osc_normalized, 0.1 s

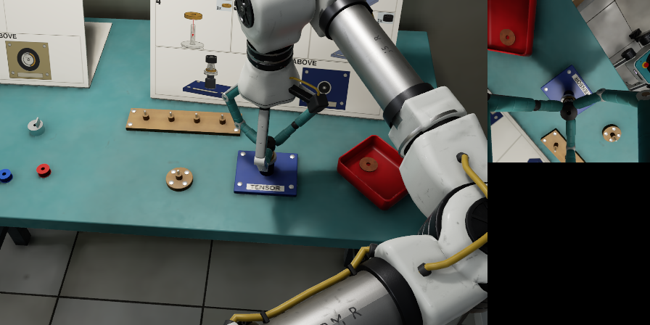R 524 -390 927, 0 0 -100, -29 96 0, 20, tips 0 -16 167, 16 5 167, -12 11 167. Base. Camera -38 -342 1622, 62 -1 -78, -4 -100 -1

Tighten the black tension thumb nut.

[0.000, 0.000, 0.000, 0.000, 0.000, 0.000, 0.95, 0.000, -0.017, 0.011, 0.024, -0.012, 0.012, -0.007, 0.031, 0.012, 0.000, 0.000, 0.000]
